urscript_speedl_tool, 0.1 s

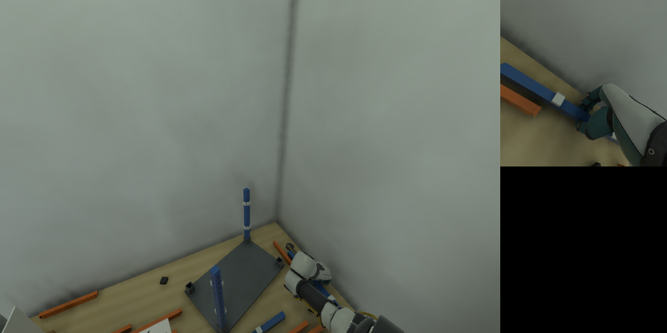R 273 832 525, 0 100 0, 89 0 46, 15, tips 15 31 124, 24 60 125, 7 61 125, -10 41 58, -21 38 54. Base. Head -42 28. Camera 851, 0 47 88, 100 0 0

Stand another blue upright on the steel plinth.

speedl(in_tool([0.001, 0.002, -0.115, 0.00, 0.00, 0.00]), a=5)
rq_move(254)
set_thumb([0.000, 0.000, 0.000])
set_index([0.000, 0.000, 0.000])
set_middle([0.000, 0.000, 0.000])
set_ring([0.000, 0.000, 0.000])
set_little([0.000, 0.000, 0.000])
set_base([0.000, 0.000, 0.00])
set_head([0.00, 0.00])
